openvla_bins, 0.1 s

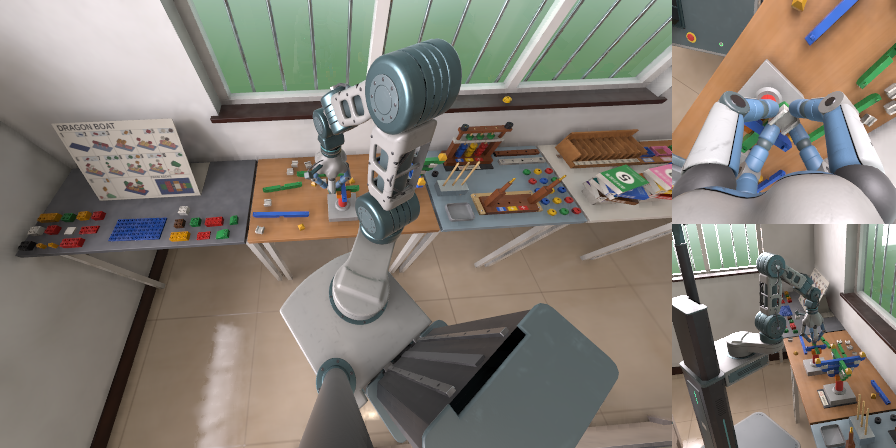R -17 -140 793, -1 46 89, -6 -89 46, 24, tips 0 -22 156, 22 0 156, 0 21 157, -21 0 157. Base. Head -36 61. Camera 1530, 0 -48 -88

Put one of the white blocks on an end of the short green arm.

128 127 127 128 128 128 45 128 126 128 130 128 128 128 129 128 126 128 128 128 128 128 128 128
